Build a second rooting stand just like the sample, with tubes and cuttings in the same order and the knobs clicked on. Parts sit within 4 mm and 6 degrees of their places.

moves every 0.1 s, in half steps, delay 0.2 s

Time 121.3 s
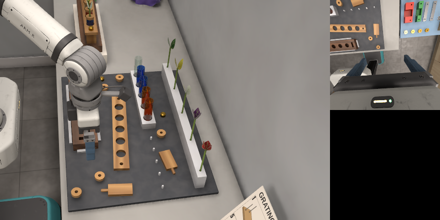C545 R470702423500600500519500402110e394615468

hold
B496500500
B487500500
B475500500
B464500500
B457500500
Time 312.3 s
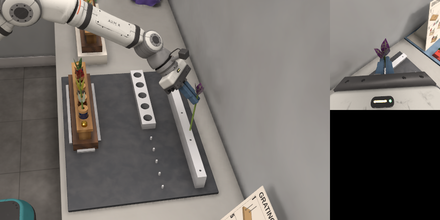C545 R544723488570564468459499409004e420647489

R406482560
R404488561
R404492561
R404492561502500500500
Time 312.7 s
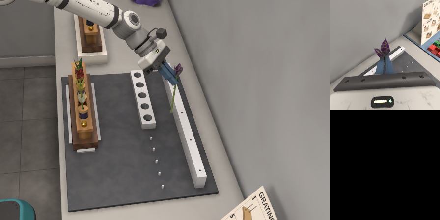C545 R526715500570564468459499409004e407636493

R404494561
R402494561
R402494563
R404494563
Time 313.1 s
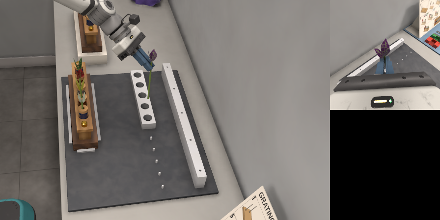C545 R506714512570564468459500409004e394628496

R404494563
R404494561
R404494561
R404494563
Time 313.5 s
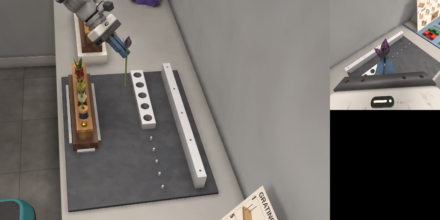C545 R483712527570564469459500409004e379622499

R404496563
R404498563
R404500561
R408504560502500501500
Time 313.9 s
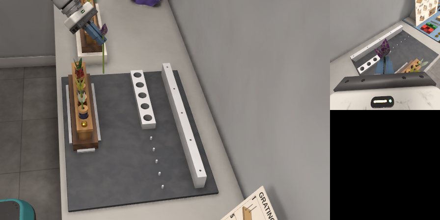C545 R466711538570564469459500409004e372621501

R428508549
R450514533
R474516519
R490514509
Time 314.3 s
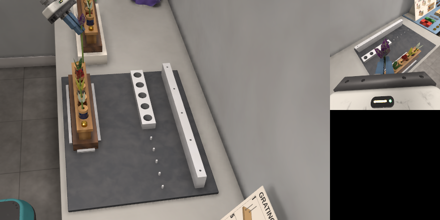C545 R448711550570564469460501409004e366620504

hold
hold
hold
hold
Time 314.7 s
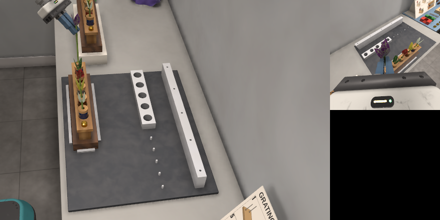C545 R444714552570564469459501409004e366621506

hold
R500512500
R500526498
R500534500498500499500
R500538500
R500552500500500500500
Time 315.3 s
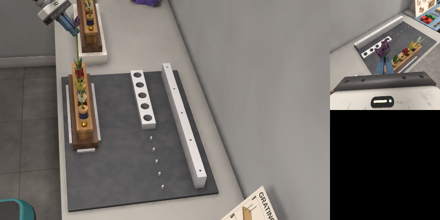C545 R444716552570564469459500409004e366621507

R500566500
R500574500
R500576500
R500574500
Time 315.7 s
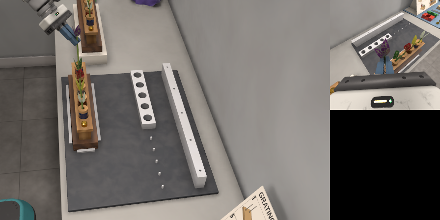C545 R444727552570564469459500409004e370625513

R500570500
R500556500
R500536500
R500516500
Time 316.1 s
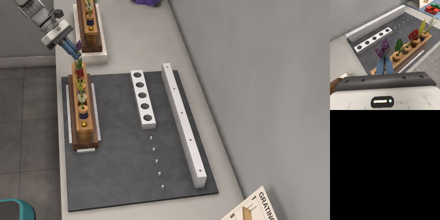C545 R444742552570564469459500409004e375631522

hold
R500502500
hold
R500502500500500500514
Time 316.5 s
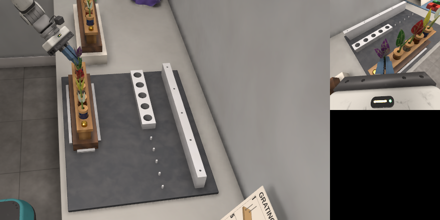C545 R444747552570564469459500409004e377633525

hold
hold
hold
hold
hold
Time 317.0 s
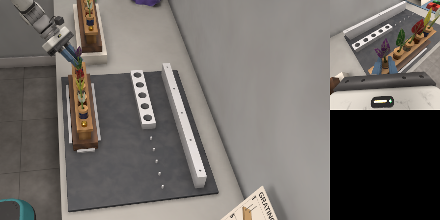C545 R445748552570564469459500409018e377634525

R485494508
R468488514500500500532
R455478519
R448468521
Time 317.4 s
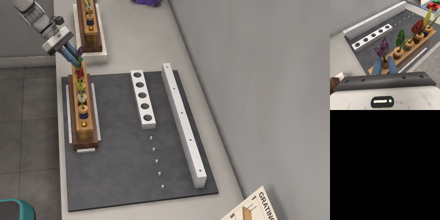C545 R444747553570564469459500409018e376633525

R440454525
R436446526
R446452524
R463466515
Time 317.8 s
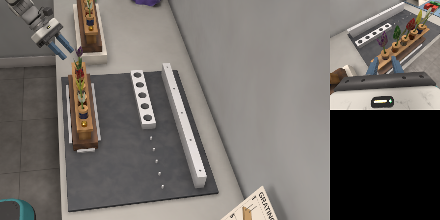C545 R433741557571564469460500409042e369630524

R482480509
R491490504
R496496501
hold
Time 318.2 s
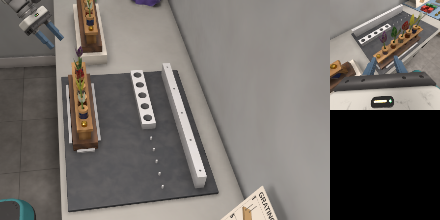C545 R424733561570564469459500409050e363627521

hold
R500500500
hold
hold
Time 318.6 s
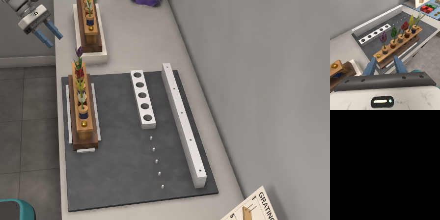C545 R424732561570564469459500409050e362627520

hold
hold
hold
hold
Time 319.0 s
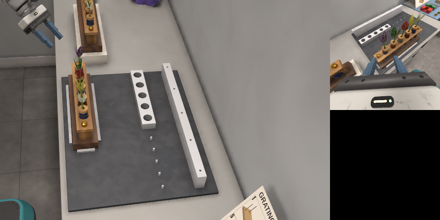C545 R424732561570564469459500409050e362627520

done
